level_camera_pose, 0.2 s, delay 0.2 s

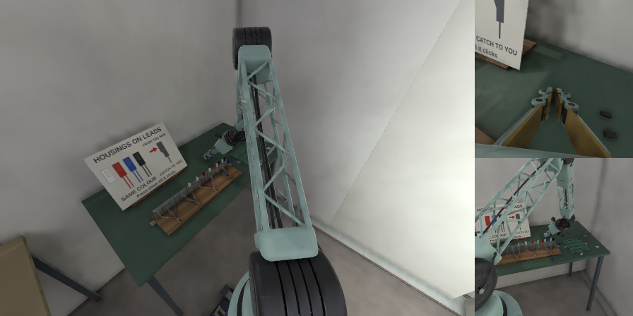R -202 792 963, -67 70 24, 33 0 94, 10. Camera 820, 0 65 76, 100 0 0
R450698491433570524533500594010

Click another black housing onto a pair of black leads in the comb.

R450697491433570524534500594000
